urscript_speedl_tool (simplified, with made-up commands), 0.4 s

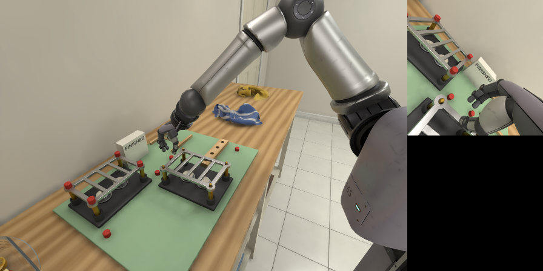R -119 361 519, 0 100 0, -82 0 57, 25, tips 13 21 104, 20 58 106, 5 58 106, -9 34 55. Base. Camera 497, -1 51 86, 100 2 0

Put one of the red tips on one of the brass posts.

speedl(in_tool([0.029, 0.106, 0.127, 0.01, 0.00, -0.06]), a=5)
rq_move(177)
set_thumb([0.000, 0.000, 0.000])
set_index([0.000, 0.000, 0.000])
set_middle([0.000, 0.000, 0.000])
set_ring([0.000, -0.001, 0.003])
set_base([0.000, 0.000, 0.000])
